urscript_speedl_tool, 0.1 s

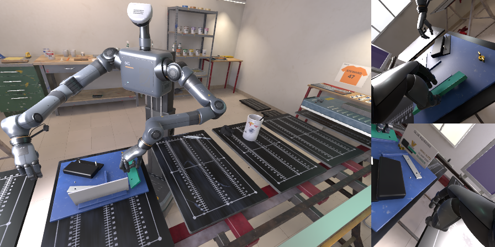R -595 605 534, -1 100 0, 57 1 -82, 22, tips 17 27 124, 25 66 124, 6 66 125, -13 40 67. L -207 603 596, -1 100 -1, 91 2 42, 24, tips 17 -24 123, 25 -65 124, 6 -65 124, -13 -41 62. Base. Camera 648, 4 50 86, 100 -8 0

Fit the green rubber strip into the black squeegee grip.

speedl(in_tool([0.000, 0.000, 0.000, 0.00, 0.00, 0.00]), a=5) # right
rq_move(196) # right
set_thumb([0.000, 0.000, 0.000]) # right
set_index([0.000, 0.000, 0.000]) # right
set_middle([0.000, 0.000, 0.000]) # right
set_ring([0.000, 0.000, 0.000]) # right
speedl(in_tool([0.000, 0.000, 0.000, 0.00, 0.00, 0.00]), a=5) # left
rq_move(231) # left
set_thumb([0.002, -0.013, 0.007]) # left
set_index([0.000, 0.000, 0.000]) # left
set_middle([0.000, 0.020, 0.000]) # left
set_ring([0.000, 0.000, 0.000]) # left
set_base([0.000, 0.000, 0.00])
